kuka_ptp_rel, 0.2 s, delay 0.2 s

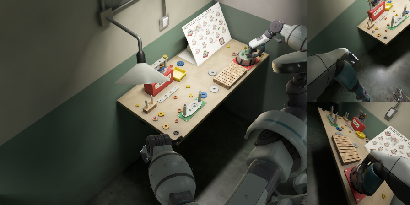R joints 21 68 6 82 98 -67 -56, 595 -673 74, 1 0 -100, 77 64 1, 0, tips 25 48 133, 29 63 134, 9 56 79. L joints 69 105 -53 134 84 -58 26, 441 450 235, -24 4 -97, -95 17 25, 119, tips 22 14 152, 30 -130 154, 6 -130 154. Torso joints 476. Base. Camera -94 939 1428, 50 -47 -73, -73 -68 -6

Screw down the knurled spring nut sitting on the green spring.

R: PTP_REL {A1 4.61, A2 -1.42, A3 -3.66, A4 0.16, A5 -2.37, A6 -0.19, A7 2.26}
R: SET_middle({middle_x 0.0, middle_y -0.6, middle_z 4.4})
L: PTP_REL {A1 -0.11, A2 -0.38, A3 0.05, A4 -0.40, A5 0.00, A6 -0.17, A7 -0.15}
SET_base({forward -0.5, left 0.0, turn_left -0.05})
